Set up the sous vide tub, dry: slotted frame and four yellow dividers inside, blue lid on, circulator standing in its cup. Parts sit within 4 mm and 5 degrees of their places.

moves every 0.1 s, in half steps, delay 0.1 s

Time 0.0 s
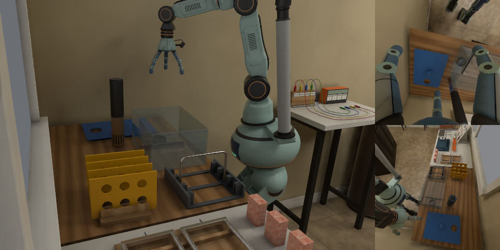C519 R479566638500600500510500400142t500418647i571541647m429541647e564487624

hold
B500501500
B501505500
B503510500
B504514500
B505518500
B506523500
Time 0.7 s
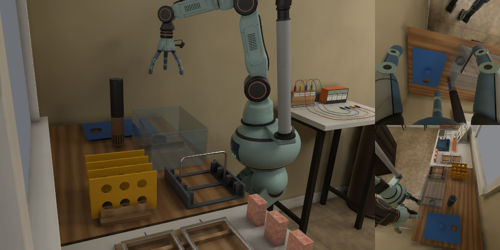C519 R478566633500600500510500400142t500418647i571541647m429541647e563487618

B507527499
B508530499
B508532500
B509534500
B509536499
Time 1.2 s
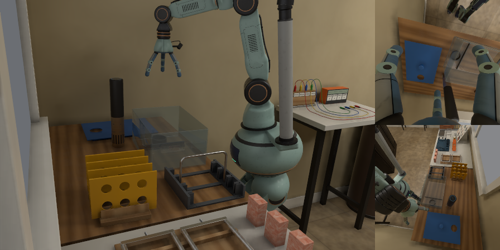C519 R475566617500600500509500400142t500418647i571541647m429541647e560487602

B509537499
B510537500
B510536500
B510536499
B509535499
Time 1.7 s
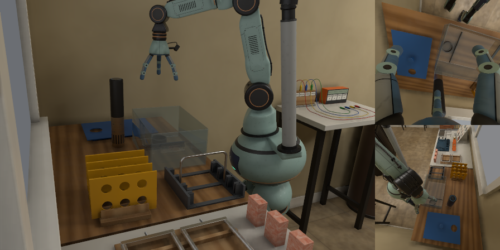C519 R472566597500600500509500400142t500418647i571541647m429541647e557487581

B508533500
B508530500
B507527500
B506524500
B505519500
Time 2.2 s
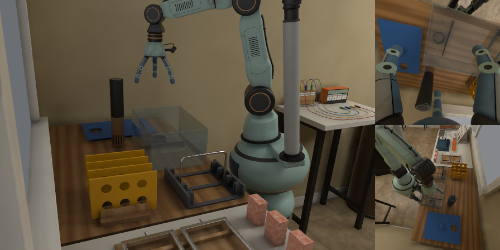C519 R469566580500600500509500400142t500418647i571541647m429541647e554487565

B504515499
B503510499
B502506500
hold
hold
